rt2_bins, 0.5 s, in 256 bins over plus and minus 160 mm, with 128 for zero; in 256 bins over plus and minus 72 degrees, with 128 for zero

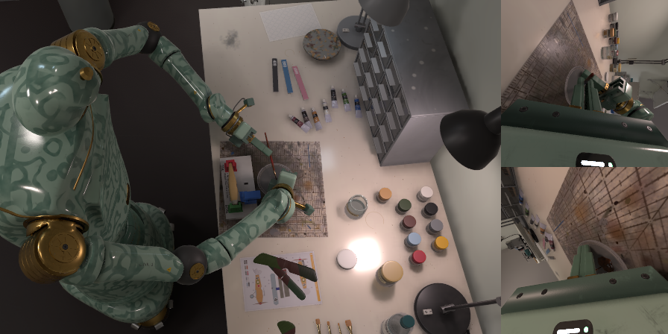R 612 79 17, 27 69 -67, -24 -63 -74, 0. L 548 149 63, 75 -48 -45, 13 -56 82, 4. Base. Camera 422 -522 1354, 5 43 -90, 100 -6 3

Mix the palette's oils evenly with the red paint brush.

0 128 128 128 128 128 128 255 133 126 128 128 128 128 255 128 128 128
